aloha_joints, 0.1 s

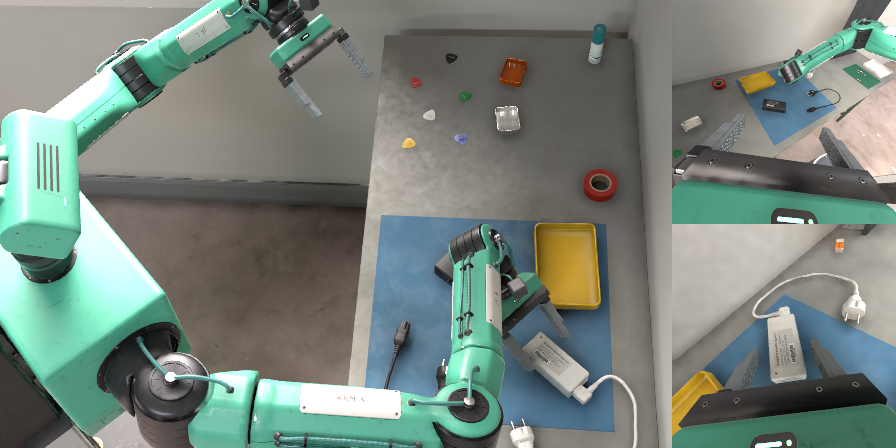R joints 79 45 -100 90 45 -110 -46, 629 -444 42, 4 -79 -61, -100 -4 -1, 76. L joints 61 28 -35 100 -85 80 -25, 609 46 304, 7 -84 -54, -100 -9 1, 110. Torso joints 584. Camera 11 -875 1627, 27 46 -85, 77 -63 -9
[1.070, 0.492, -0.613, 1.746, -1.488, 1.401, -0.445, 1.00, 1.388, 0.791, -1.744, 1.569, 0.783, -1.915, -0.810, 0.69, 0.584]

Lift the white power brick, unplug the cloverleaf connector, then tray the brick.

[1.070, 0.492, -0.613, 1.746, -1.488, 1.401, -0.445, 1.00, 1.372, 0.802, -1.761, 1.546, 0.770, -1.871, -0.814, 0.69, 0.584]
